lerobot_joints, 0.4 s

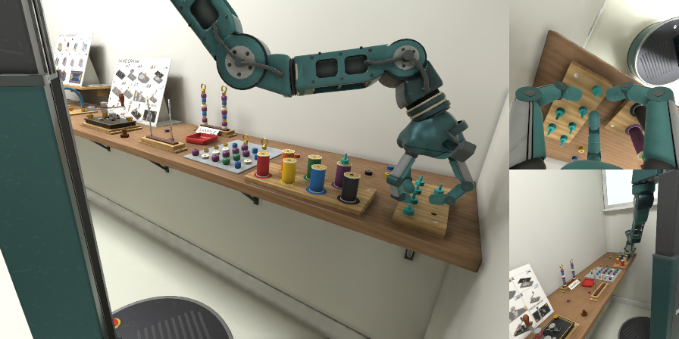R joints 37 32 67 -18 -62 -151, 489 -349 50, 0 -1 -100, -46 89 0, 39, tips 0 -28 136, 24 14 137, -24 14 137. Torso joints 715. Base. Camera 12 -619 278, 43 83 -36, 89 -46 3
{"j1.pos": 37.1, "j2.pos": 31.6, "j3.pos": 66.8, "j4.pos": -18.5, "j5.pos": -62.4, "j6.pos": -151.5, "grip.pos": 27, "thumb_x.pos": 0.0, "thumb_y.pos": -28.1, "thumb_z.pos": 136.0, "index_x.pos": 24.1, "index_y.pos": 13.9, "index_z.pos": 136.5, "middle_x.pos": -24.3, "middle_y.pos": 14.1, "middle_z.pos": 136.8, "t1.pos": 715.2, "forward.pos": 0.0, "left.pos": 0.0, "turn_left.pos": 0.0}

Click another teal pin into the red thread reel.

{"j1.pos": 37.1, "j2.pos": 30.4, "j3.pos": 64.6, "j4.pos": -18.6, "j5.pos": -59.1, "j6.pos": -150.1, "grip.pos": 20, "thumb_x.pos": 0.0, "thumb_y.pos": -23.1, "thumb_z.pos": 137.0, "index_x.pos": 20.1, "index_y.pos": 10.9, "index_z.pos": 136.5, "middle_x.pos": -19.3, "middle_y.pos": 11.0, "middle_z.pos": 136.8, "t1.pos": 715.2, "forward.pos": 0.0, "left.pos": 0.0, "turn_left.pos": 0.0}
